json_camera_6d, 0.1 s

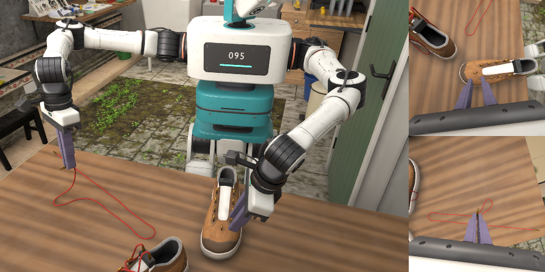R -370 74 880, -3 89 45, -71 -34 62, 5. L 75 207 784, -30 67 68, 13 -68 73, 24. Base. Camera 695, 1 -84 -54
{"right": {"position": [-0.370, 0.074, 0.880], "rotation": [-0.705, 0.304, -0.641, -0.708, -0.337, 0.620], "gripper": 0.005}, "left": {"position": [0.075, 0.207, 0.784], "rotation": [-0.945, -0.306, -0.114, 0.131, -0.676, 0.725], "gripper": 0.024}, "base": [0.000, 0.000, 0.000]}

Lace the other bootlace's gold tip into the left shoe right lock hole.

{"right": {"position": [-0.308, 0.083, 0.859], "rotation": [-0.416, 0.402, -0.816, -0.909, -0.160, 0.384], "gripper": 0.007}, "left": {"position": [0.075, 0.207, 0.784], "rotation": [-0.945, -0.306, -0.114, 0.131, -0.676, 0.725], "gripper": 0.024}, "base": [0.000, 0.000, 0.000]}
